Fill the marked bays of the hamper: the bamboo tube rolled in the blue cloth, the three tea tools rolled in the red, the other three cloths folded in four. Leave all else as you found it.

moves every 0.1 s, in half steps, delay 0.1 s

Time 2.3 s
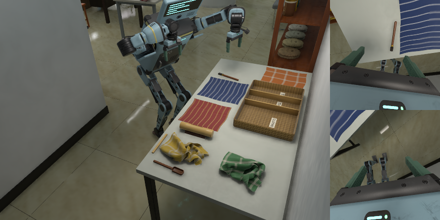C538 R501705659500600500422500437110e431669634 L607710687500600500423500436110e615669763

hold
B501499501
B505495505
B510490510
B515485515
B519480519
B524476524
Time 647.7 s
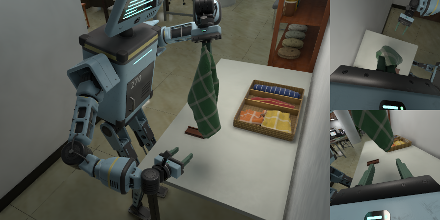C538 R508708444559518579580497440060e404689429 L536629490501584445408522532002e546628582

hold
L502500499499490503500
L502500499498478507500
L502498499497472510500
L502498499498472511500
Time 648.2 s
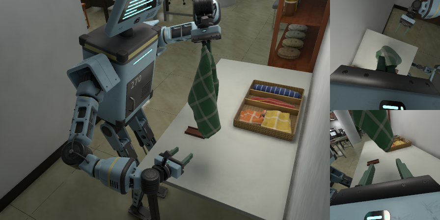C538 R508708444559518579580497440060e404689429 L536629490504583445404519522002e546628582

L502500499498474511500
L502500499497474510500
L504500499497474510500
L504500499497472510500e498488505
L504500499497472510500
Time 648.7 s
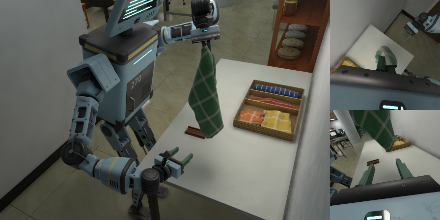C538 R508708444559518579580497440060e404689429 L537629490509583445400510498002e546626582

L502498499497474510500
L503502497498474511500
L503500497498474511500
L504500499497472510500
L504500499497472510500
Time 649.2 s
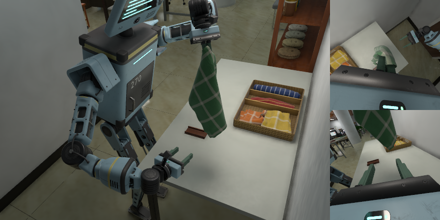C538 R508708444559517579580497440060e404689429 L537629489515583446404500473002e545625582

L504500499497474510500
L506500498500474511500
L506500498500472511500
L503498497497472510500
L502498499497474510500
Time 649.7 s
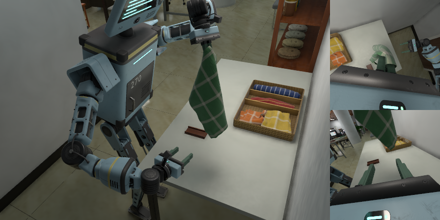C538 R508708444559518579580497440060e404689429 L539629489521584450414491449002e544623580

L504500499497474510500
L504500499497474510500
L502500499497474510500
L502500499497472510500
L504500499497472510500
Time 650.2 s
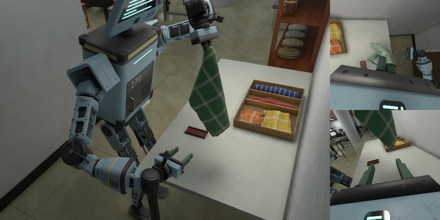C538 R508708444559518579580497440060e404689429 L539629488525585453430482430002e542622578

L504500499497474510500
L502500499498474511500
L502500499498474511500
L501500497499474509500
L500500500500484504500
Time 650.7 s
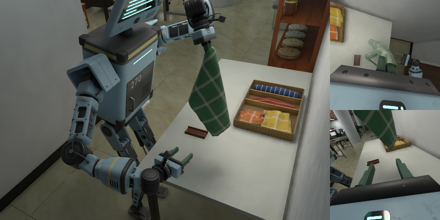C538 R508708444559518579580497440060e404689429 L540629488527587458452475416002e540621575

L500500500
hold
hold
hold
hold
